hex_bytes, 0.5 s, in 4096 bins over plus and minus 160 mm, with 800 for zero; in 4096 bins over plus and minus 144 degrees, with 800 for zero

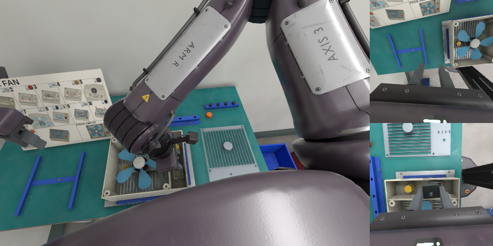R -24 497 172, 28 96 5, 17 1 -99, 35. L -376 354 165, 0 100 0, 99 0 -11, 33. Base. Camera 651, 0 85 53, 100 0 0

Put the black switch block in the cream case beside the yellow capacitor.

73B8A49EE7F47FB825CF08097FE803800800800B29800800800
